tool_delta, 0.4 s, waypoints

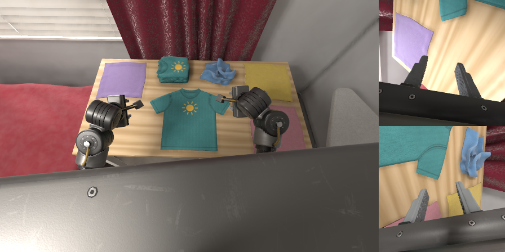R 181 597 381, -5 82 57, -8 -58 81, 50. L -257 597 342, -6 82 57, 7 57 -82, 50. Base. Camera 1617, 0 91 40, 100 0 0

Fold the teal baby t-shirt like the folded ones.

R501501500500500500500 L499501500500500500500 B500500441
